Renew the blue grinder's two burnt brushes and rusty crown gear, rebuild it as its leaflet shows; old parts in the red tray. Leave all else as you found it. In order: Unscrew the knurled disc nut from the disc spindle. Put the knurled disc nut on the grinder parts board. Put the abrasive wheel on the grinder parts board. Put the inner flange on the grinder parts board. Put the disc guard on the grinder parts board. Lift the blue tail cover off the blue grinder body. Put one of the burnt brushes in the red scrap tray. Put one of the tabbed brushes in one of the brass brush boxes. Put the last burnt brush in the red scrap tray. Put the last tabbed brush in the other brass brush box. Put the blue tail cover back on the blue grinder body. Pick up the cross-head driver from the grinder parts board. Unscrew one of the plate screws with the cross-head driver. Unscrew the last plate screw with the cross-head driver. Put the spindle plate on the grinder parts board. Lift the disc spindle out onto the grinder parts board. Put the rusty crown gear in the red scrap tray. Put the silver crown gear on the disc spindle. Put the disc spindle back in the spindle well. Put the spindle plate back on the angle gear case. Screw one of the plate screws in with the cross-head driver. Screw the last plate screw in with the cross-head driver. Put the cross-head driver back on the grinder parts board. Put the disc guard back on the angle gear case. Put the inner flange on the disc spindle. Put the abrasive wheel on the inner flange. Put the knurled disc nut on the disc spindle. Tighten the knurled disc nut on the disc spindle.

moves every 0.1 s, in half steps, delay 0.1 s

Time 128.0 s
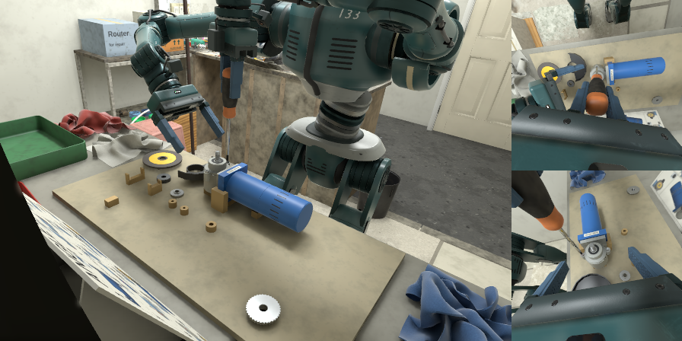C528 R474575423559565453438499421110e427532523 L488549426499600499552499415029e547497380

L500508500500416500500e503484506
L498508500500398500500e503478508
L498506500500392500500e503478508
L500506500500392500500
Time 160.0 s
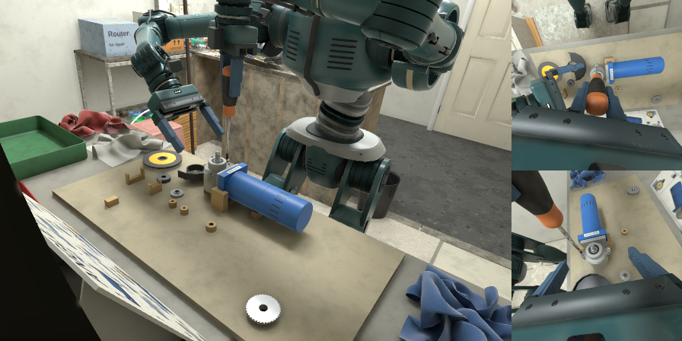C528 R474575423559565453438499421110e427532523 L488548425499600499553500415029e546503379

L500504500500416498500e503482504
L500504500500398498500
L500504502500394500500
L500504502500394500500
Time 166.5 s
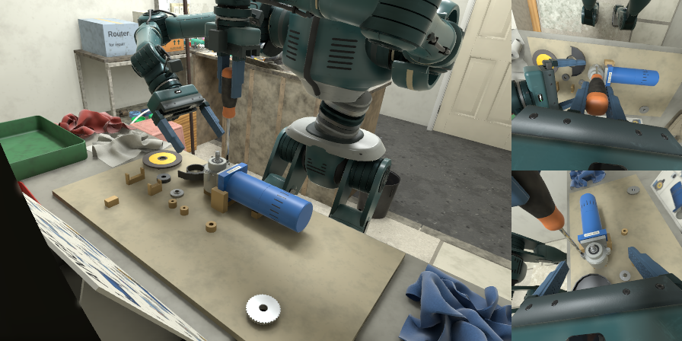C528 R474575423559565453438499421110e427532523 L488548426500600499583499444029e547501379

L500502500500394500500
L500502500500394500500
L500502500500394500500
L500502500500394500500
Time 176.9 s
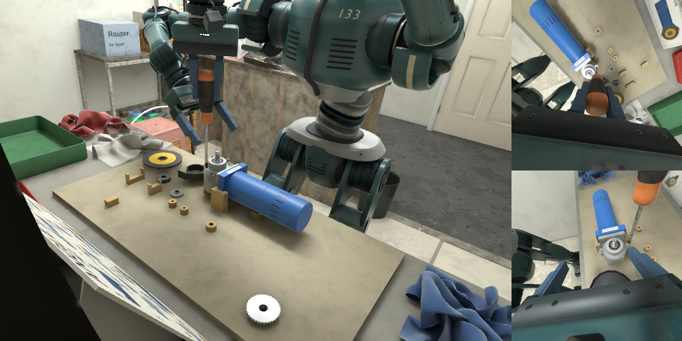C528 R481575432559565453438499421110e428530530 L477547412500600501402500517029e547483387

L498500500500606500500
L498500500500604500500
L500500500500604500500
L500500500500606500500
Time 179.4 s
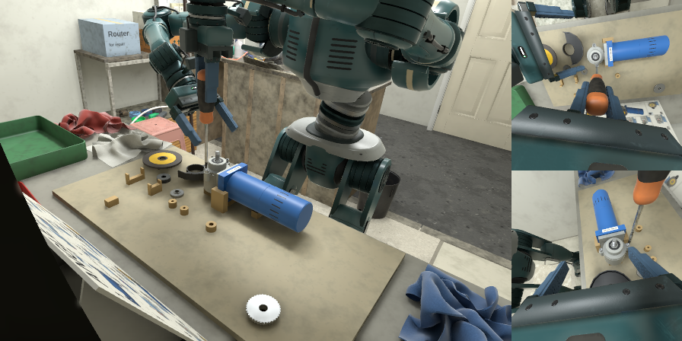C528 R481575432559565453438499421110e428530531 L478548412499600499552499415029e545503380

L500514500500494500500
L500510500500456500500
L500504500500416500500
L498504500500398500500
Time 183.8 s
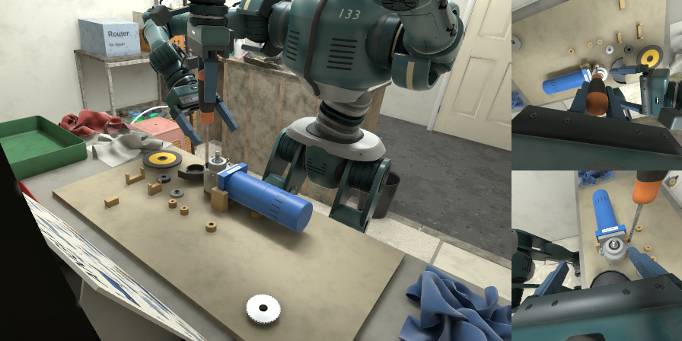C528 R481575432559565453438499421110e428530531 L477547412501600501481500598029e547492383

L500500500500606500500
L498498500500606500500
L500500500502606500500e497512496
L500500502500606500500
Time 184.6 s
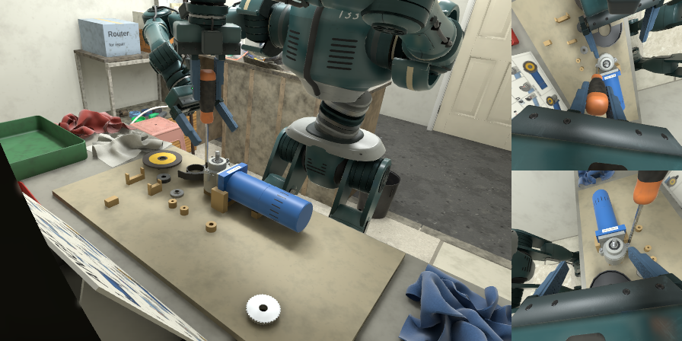C528 R481575432559565453438499421110e428530531 L478547413501600499599499515029e545499381

L502500500500606500500
L500500500500604500500
L500498500500604500500
L500498502500598500500
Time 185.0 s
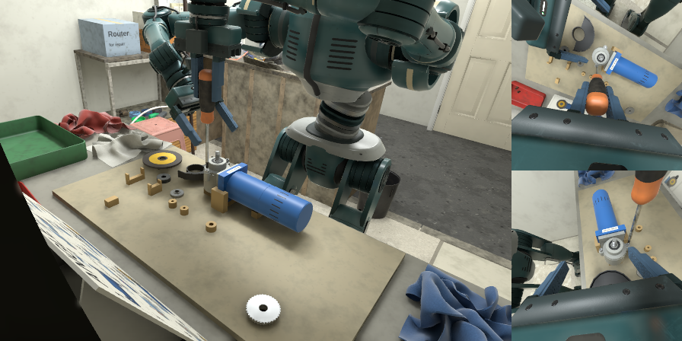C528 R481575432559565453438499421110e428530530 L478547413500600499580499440029e545503380

L500500500500562500500
L500500500500522498500
L500500500500504500500
hold
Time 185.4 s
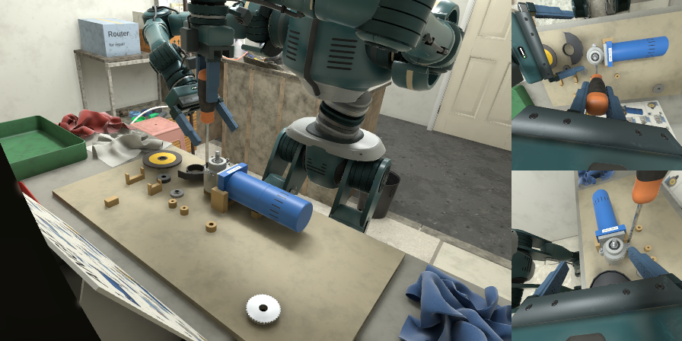C528 R481575432559565453438499421110e428530530 L478547412500600499552499415029e544504380

hold
L498502500
L498504500
L500510500
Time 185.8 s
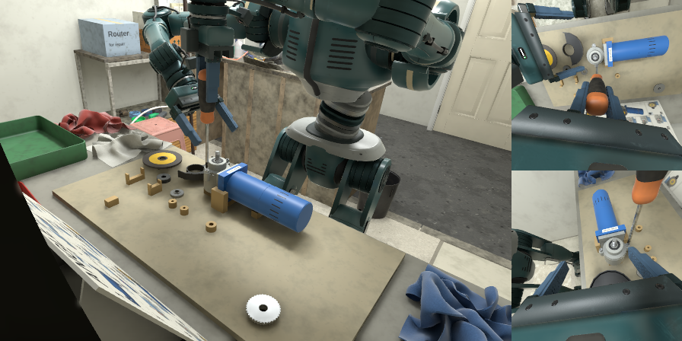C528 R481575432559565453438499421110e428530530 L478548413499600499552500415029e545504380

L500514500500492500500
L500510500500456500500
L498504500500416500500e504486501
L498504500500398500500
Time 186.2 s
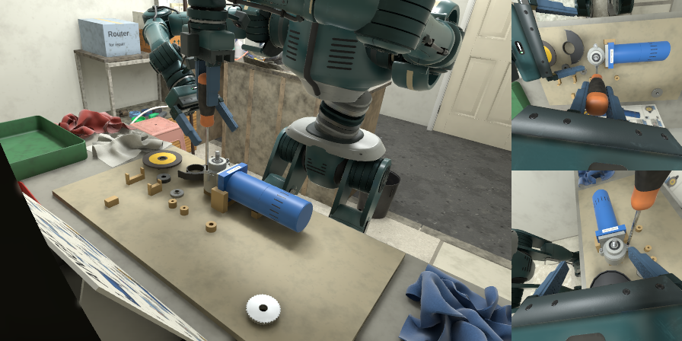C528 R481575432559565453438499421110e428530530 L478549413500600499570499429029e545503380

L498504500500394500500
L500504500498392500500
L500504500498392500500
L500504500500394500500
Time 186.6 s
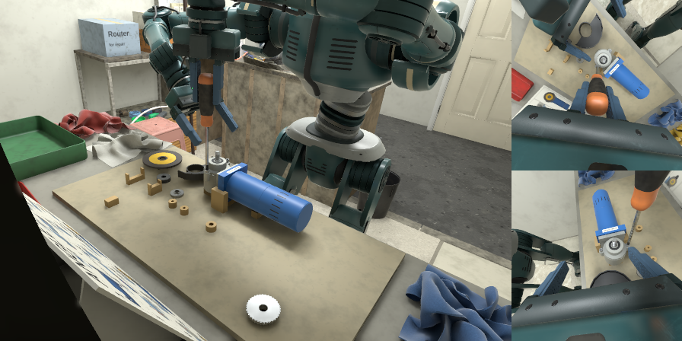C528 R481575432559565453438499421110e428530530 L478549413501600499600499501029e545500381

L500504500500394500500
L500504500500394500500
L500504500500394500500
L500504500500392500500
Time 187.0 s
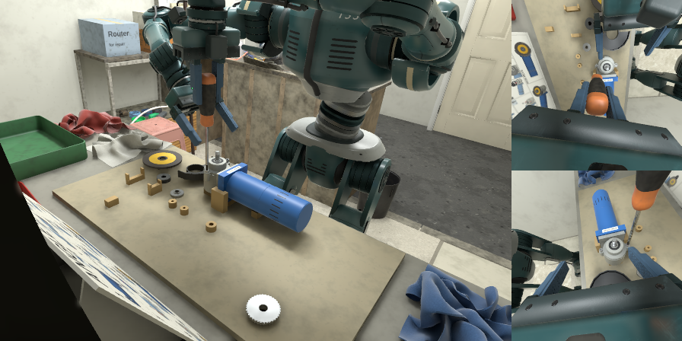C528 R481575432559565453438499421110e428530530 L477549413502600500570499572029e546498381

L500506500500392500500e505478505
L500506500500394500500
L500506500498394500500
L500504500500394500500
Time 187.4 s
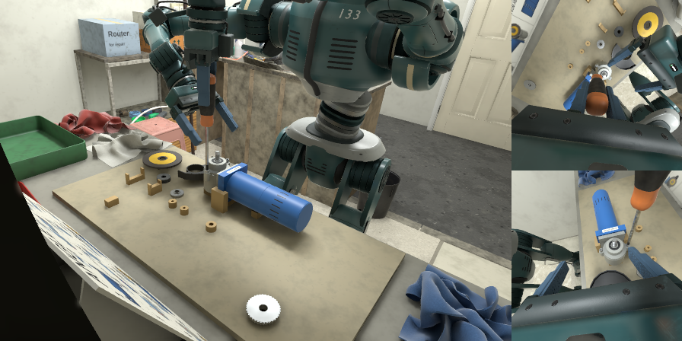C528 R481575432559565453438499421110e428530531 L477549413501600501506499600029e546494382

L498504500500394500500
L498504500500392500500
L500504500498392500500
L500504500500394500500
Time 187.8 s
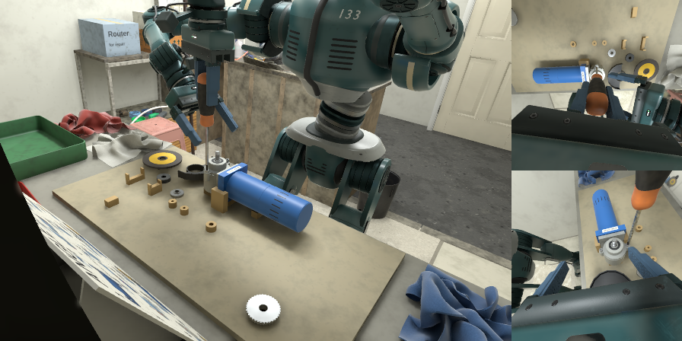C528 R481575432559565453438499421110e428530531 L477549412501600501425499567029e547489384

L500504500500394500500
L500504500500392500500e502472516
L500504500498392500500
L500504500498394500500
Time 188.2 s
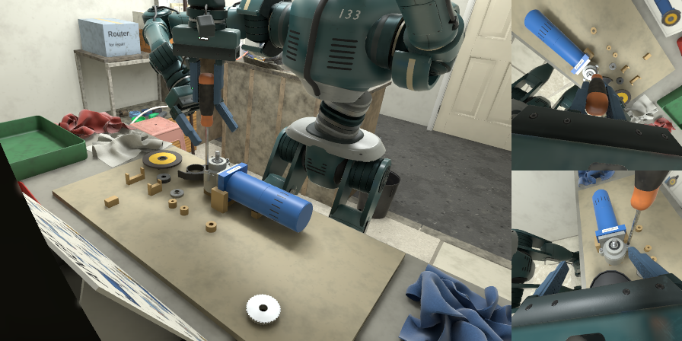C528 R481575432559565453438499421110e428530530 L478549412499600501400500492029e547484387

L500504500500402500500
L500504498500438500500
hold
L500504500500496500500
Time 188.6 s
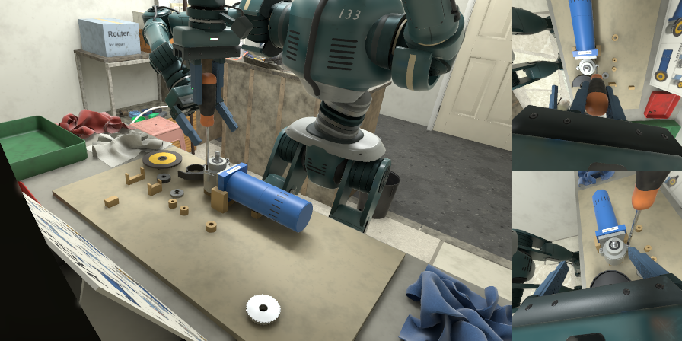C528 R481575432559565453438499421110e428530530 L478549412499600501420500440029e548481389

hold
hold
L500494500
L498486500500508500500
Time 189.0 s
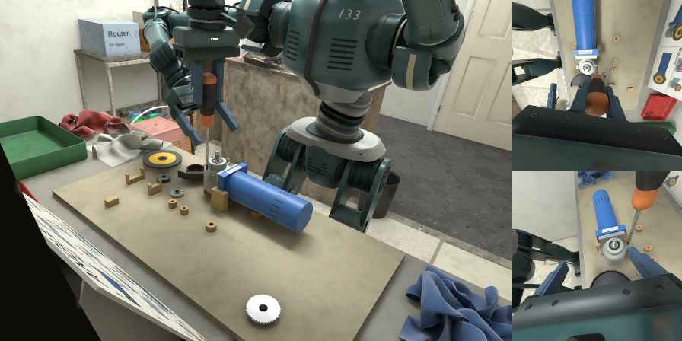C528 R481575432559565453438499421110e428530530 L478549412499600501421500439029e548480389

L500486500500544500500
L500496500500584500500
L500500500500602500500
L500500500500604500500
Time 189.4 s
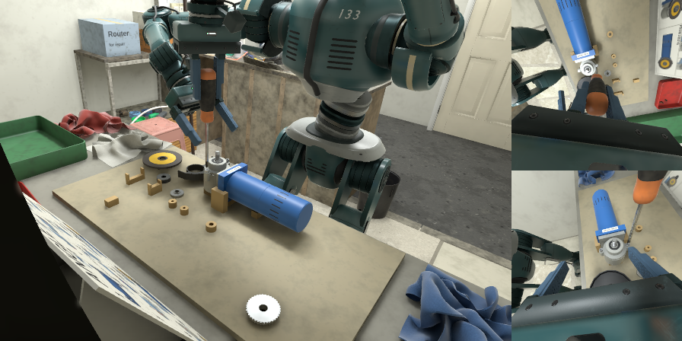C528 R481575432559565453438499421110e428530531 L478547412499600501402500478029e548484387

L500500500500606500500
L500500500500606500500
L500500500500604502500
L500500500500606500500
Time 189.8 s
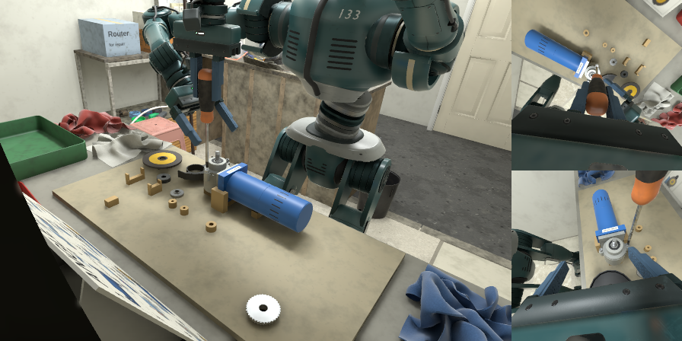C528 R481575432559565453438499421110e428530531 L477547412500600501416500555029e547489384

L500500500500606500500
L500500502500606500500
L500500500500604500500e497514494
L500500500500606500500
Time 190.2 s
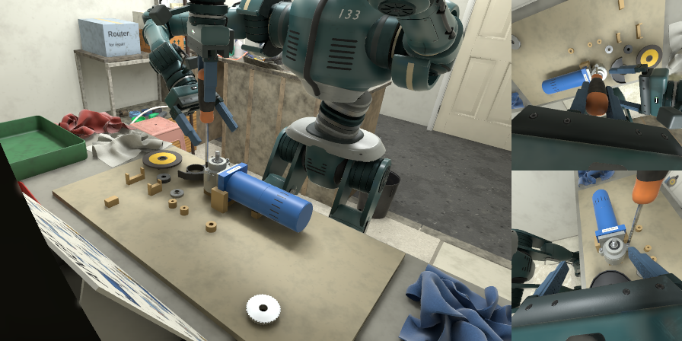C528 R481575432559565453438499421110e428530531 L477547413501600501481499598029e546493382

L498500500500606500500
L500500500500606500500
L500498500500606500500
L500500500500606500500
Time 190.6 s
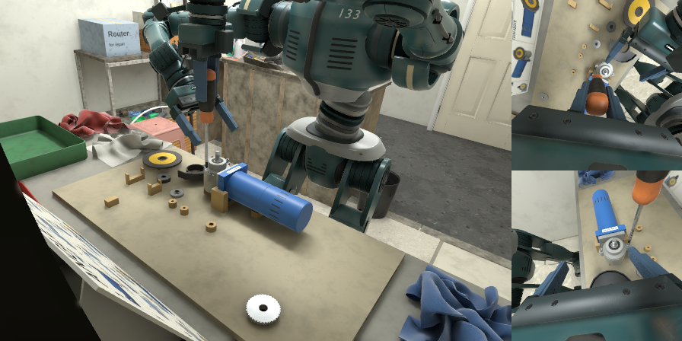C528 R481575432559565453438499421110e428530530 L477547413501600500557500582029e546497381

L500500500500606500500
L502500500500606498500
L500498500500606500500
L498500502500606500500
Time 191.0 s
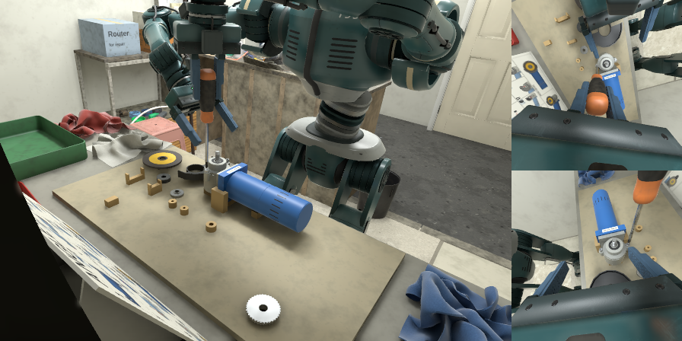C528 R481575432559565453438499421110e428530530 L478547413501600499599499515029e545501380

L500500500500606500500
L502500500500604500500e500508498
L502500500500604500500
L500500500500598498500
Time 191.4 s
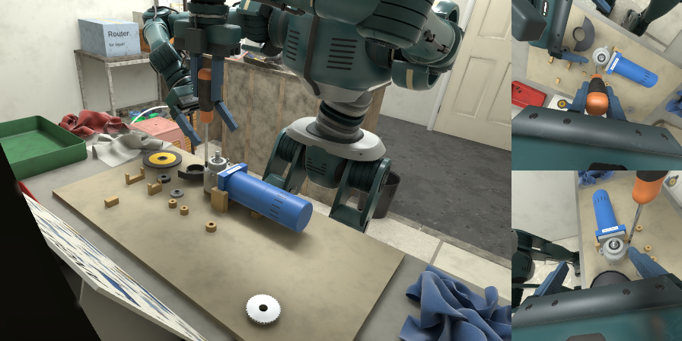C528 R481575432559565453438499421110e428530530 L478547413500600499585500448029e545503380

L500500500500562498500
L500498500500522500500
hold
L500500500
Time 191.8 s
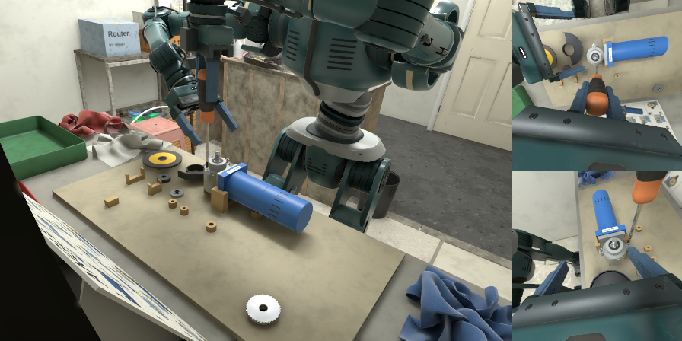C528 R481575432559565453438499421110e428530530 L478547413500600499552499415029e544504380

hold
L498504500
L498506502
L500510500
